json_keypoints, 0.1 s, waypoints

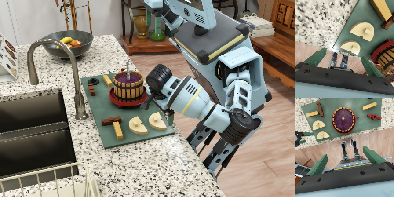R 365 18 371, 0 0 -100, 0 -100 0, 110. L 426 293 115, -17 -32 -93, 32 -91 25, 110. Base. Camera 801 1272 814, -27 -81 -52, -95 31 0
{"right": {"points": [364.5, 18.0, 490.7, 364.7, 83.0, 370.7, 364.8, -47.0, 370.7]}, "left": {"points": [446.1, 330.9, 226.7, 446.9, 233.7, 131.0, 405.3, 352.4, 98.3]}, "base": [0.0, 0.0, 0.000]}

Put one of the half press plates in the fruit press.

{"right": {"points": [364.6, 17.9, 490.3, 364.7, 82.9, 370.3, 364.8, -47.1, 370.2]}, "left": {"points": [462.1, 280.1, 235.0, 462.3, 194.7, 128.6, 434.8, 320.0, 107.4]}, "base": [0.0, 0.2, 0.000]}
